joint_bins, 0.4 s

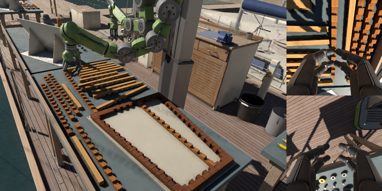R joints 71 -16 83 41 127 139 -35, 218 -601 87, 0 0 -100, 0 100 0, 23, tips 18 -19 146, 18 19 146, -18 19 146, -18 -19 146. L joints -14 16 37 63 121 149 -28, 572 67 86, 4 -4 -100, 95 31 3, 0, tips 18 10 141, 18 -5 141, -18 -5 142, -18 6 142. Torso joints 733. Base. Camera 523 1207 633, -28 -80 -52, -96 28 7

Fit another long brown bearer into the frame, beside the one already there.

128 128 128 128 128 128 128 46 128 128 128 128 128 128 128 128 128 128 128 128 128 128 128 128 128 128 128 30 128 143 136 128 110 140 128 111 140 128 144 140 128 128 128 128
